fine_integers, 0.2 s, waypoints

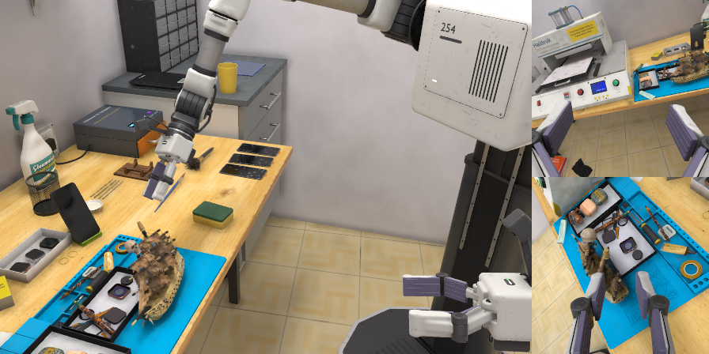R 704 -287 189, 60 39 -70, 22 -92 -32, 34. L 583 328 333, 76 -63 -15, -63 -69 -35, 96. Camera 919 599 718, -43 -76 -48, -88 48 1
70427,-28740,18875,-25797,-1382,-9490,3411,58274,32755,33271,19308,-11171,18970,9600

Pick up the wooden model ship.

71094,-26908,18897,-25152,-631,-9368,3411,58263,32747,33277,19295,-11184,18983,9600
